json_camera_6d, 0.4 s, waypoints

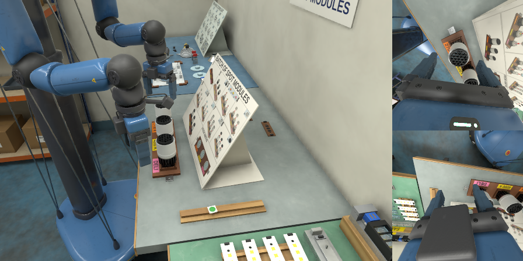R -147 57 732, 4 83 56, -46 -48 75, 71. L -130 -134 1033, 4 83 55, 90 22 -39, 94. Base. Camera 605, -4 -83 -56
{"right": {"position": [-0.147, 0.057, 0.732], "rotation": [-0.889, 0.281, -0.362, -0.457, -0.483, 0.747], "gripper": 0.071}, "left": {"position": [-0.130, -0.134, 1.033], "rotation": [0.442, -0.511, 0.737, 0.896, 0.219, -0.386], "gripper": 0.094}, "base": [0.000, 0.000, 0.000]}

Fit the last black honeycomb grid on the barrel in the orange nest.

{"right": {"position": [-0.147, 0.057, 0.732], "rotation": [-0.889, 0.281, -0.362, -0.457, -0.483, 0.747], "gripper": 0.071}, "left": {"position": [-0.158, -0.201, 1.053], "rotation": [0.442, -0.512, 0.737, 0.896, 0.218, -0.386], "gripper": 0.094}, "base": [0.000, 0.000, 0.000]}
